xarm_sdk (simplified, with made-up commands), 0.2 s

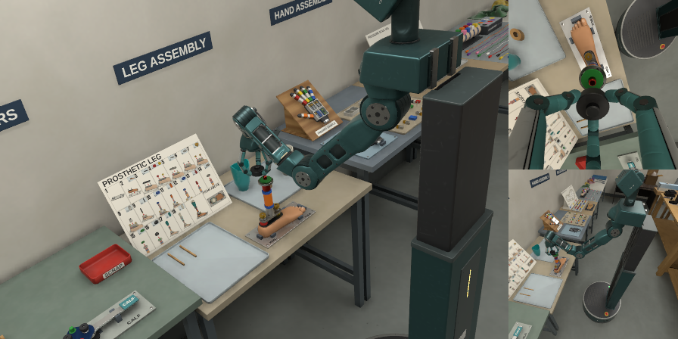R 566 40 284, 0 0 -100, -61 79 0, 42, tips 0 -30 151, 25 14 152, -25 15 152. Base. Camera -531 983 1119, 66 -56 -50, -70 -70 -14
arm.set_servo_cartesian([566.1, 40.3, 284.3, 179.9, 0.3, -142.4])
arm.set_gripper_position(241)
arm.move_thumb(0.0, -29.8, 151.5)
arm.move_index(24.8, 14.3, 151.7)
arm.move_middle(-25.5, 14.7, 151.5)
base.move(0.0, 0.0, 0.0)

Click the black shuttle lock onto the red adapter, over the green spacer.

arm.set_servo_cartesian([562.5, 29.9, 278.2, 179.7, 1.0, -142.4])
arm.set_gripper_position(155)
arm.move_thumb(0.0, -8.8, 142.2)
arm.move_index(-0.2, -1.7, 137.7)
arm.move_middle(-0.5, -4.3, 136.5)
